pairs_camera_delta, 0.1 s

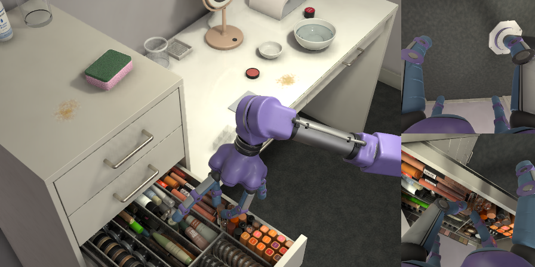R 50 175 1224, -28 79 55, 53 60 -60, 15, tips 0 -17 179, 129 0 170, 0 18 178, -129 0 170. L 330 495 596, 4 69 73, 2 -73 69, 195, tips 0 110 179, 110 0 179, 0 -110 179, -110 0 179. Camera 1099, -4 -69 -73

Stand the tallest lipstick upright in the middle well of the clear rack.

R: position x=+0 y=-7 z=-7 grip=-14 thumb thumb_x=+0 thumb_y=+8 thumb_z=-4 index index_x=-8 index_y=+0 index_z=+5 middle middle_x=+0 middle_y=-10 middle_z=-6 ring ring_x=+8 ring_y=+0 ring_z=+5 | L: position x=+0 y=+0 z=+0
